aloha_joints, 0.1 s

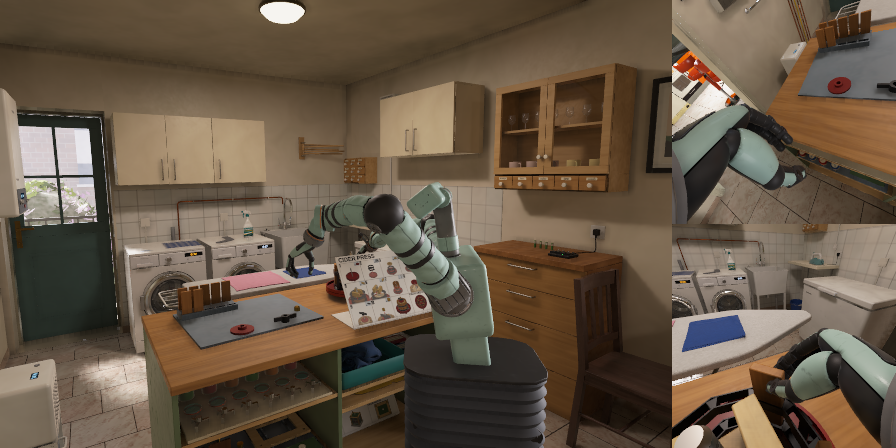R joints 26 115 -45 80 75 -33 134, 466 -745 1037, 69 -3 -73, -3 -100 0, 7, tips 13 30 105, 18 49 105, 4 50 105. L joints 150 67 -120 109 126 -64 94, 498 121 1169, -7 -27 -96, -98 -15 12, 30, tips 12 -18 104, 18 -60 105, 3 -61 105. Torso joints 222. Base. Camera 142 1303 1474, 20 -97 -12, -98 -20 -1
[2.624, 1.174, -2.088, 1.898, 2.199, -1.121, 1.649, 0.37, 0.012, -0.018, 0.104, 0.018, -0.060, 0.105, 0.003, -0.061, 0.105, 0.447, 1.999, -0.793, 1.403, 1.305, -0.584, 2.335, 0.09, 0.013, 0.030, 0.105, 0.018, 0.049, 0.105, 0.004, 0.050, 0.105, 0.222, 0.000, 0.000, 0.000]

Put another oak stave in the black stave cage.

[2.624, 1.175, -2.088, 1.899, 2.199, -1.121, 1.649, 0.37, 0.012, -0.019, 0.104, 0.018, -0.060, 0.105, 0.003, -0.061, 0.105, 0.438, 1.981, -0.799, 1.405, 1.254, -0.576, 2.378, 0.00, 0.015, 0.043, 0.101, 0.017, 0.040, 0.103, 0.004, 0.046, 0.103, 0.222, 0.000, 0.000, -0.001]
